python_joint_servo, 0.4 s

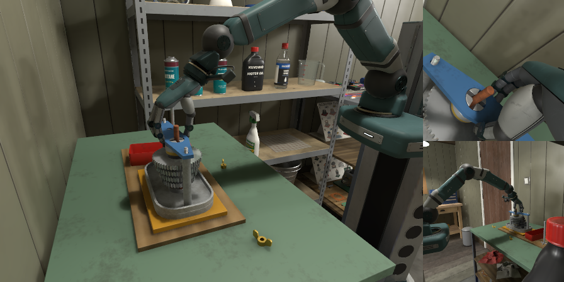R joints -14 41 74 28 -1, 736 188 955, 0 -1 -100, 96 26 0, 44, tips 15 19 124, 24 79 125, 7 77 125. Torso joints 565. Camera 716 764 1176, -11 -92 -38, -99 11 1
arm.servo_j([-0.250, 0.714, 1.296, 0.483, -0.020])
arm.gripper.move(0.044)
arm.move_thumb(0.015, 0.019, 0.124)
arm.move_index(0.024, 0.079, 0.125)
arm.move_middle(0.007, 0.077, 0.125)
torso.move(0.565)

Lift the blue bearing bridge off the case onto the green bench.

arm.servo_j([-0.250, 0.680, 1.263, 0.549, -0.021])
arm.gripper.move(0.029)
arm.move_thumb(0.018, 0.051, 0.114)
arm.move_index(0.023, 0.059, 0.121)
arm.move_middle(0.006, 0.060, 0.120)
